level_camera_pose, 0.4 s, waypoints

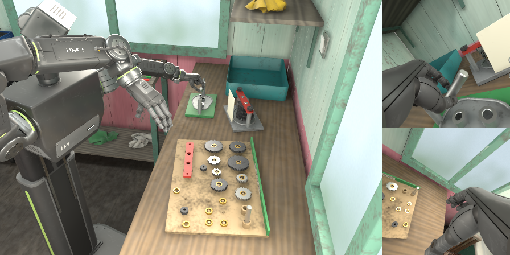R -100 466 700, 0 100 0, 89 0 -46, 81, tips 13 -10 103, 18 89 104, 3 90 105, -11 90 102, -24 88 86. L 54 780 1466, 49 87 -5, -84 46 -31, 4, tips 15 -27 104, 16 -49 105, 5 -38 52, -9 -35 47, -18 -35 43. Base. Camera 883, 0 57 82, 100 0 0
R475617425500600500589500454081t500500500i500500500m500500500r500500500l500500500 L513695616549587495416546469004t500500500i500500500m500500500r500500500l500500500 B500500500

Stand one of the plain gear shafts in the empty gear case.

L514694619560578482430540441000t504480492i500519492
